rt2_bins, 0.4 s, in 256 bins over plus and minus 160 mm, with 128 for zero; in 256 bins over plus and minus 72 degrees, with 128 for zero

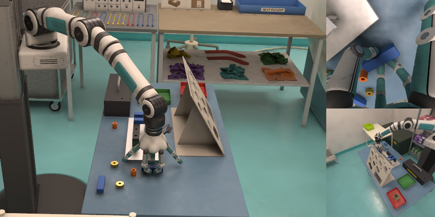R 460 -602 842, 0 0 -100, -16 -99 0, 24, tips 0 -19 146, 103 -34 138, 11 16 147, -11 16 146, -106 -35 135. Base. Camera 204 -1991 1802, 18 87 -45, 98 -18 4

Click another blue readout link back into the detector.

0 127 135 174 128 128 128 241 128 128 128 127 128 128 128 128 128 128 128 128 134 130 132 128 128 128
